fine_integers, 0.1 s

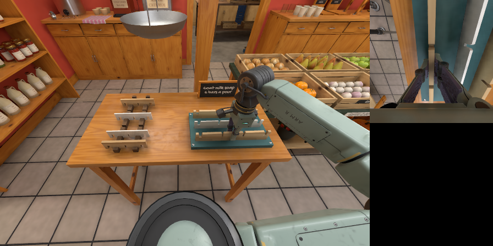R 571 -192 49, 1 -1 -100, 100 3 1, 9. Base. Head 0 48. Camera 234 0 495, 67 0 -74, 0 -100 0
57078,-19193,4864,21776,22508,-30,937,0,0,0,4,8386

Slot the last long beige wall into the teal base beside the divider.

57078,-19193,4164,21855,22589,-47,0,-11,-12,0,13,8381
